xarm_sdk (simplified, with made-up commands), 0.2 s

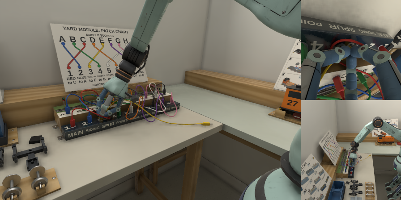R 550 133 54, 9 50 -86, 9 86 51, 2, tips 0 -9 145, 6 3 145, -10 7 147. Base. Camera -39 349 326, 76 -56 -33, -58 -81 4
arm.set_servo_cartesian([549.8, 133.4, 53.9, 149.6, 1.9, 173.1])
arm.set_gripper_position(13)
arm.move_thumb(0.0, -8.9, 145.1)
arm.move_index(5.7, 3.4, 145.5)
arm.move_middle(-9.6, 6.6, 146.7)
base.move(0.0, 0.0, 0.0)

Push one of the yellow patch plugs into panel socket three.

arm.set_servo_cartesian([548.4, 134.2, 52.9, 149.6, 1.9, 169.6])
arm.set_gripper_position(0)
arm.move_thumb(0.0, -2.3, 142.0)
arm.move_index(-3.9, -2.5, 139.5)
arm.move_middle(3.4, -1.4, 138.7)
base.move(0.1, 0.0, 0.0)
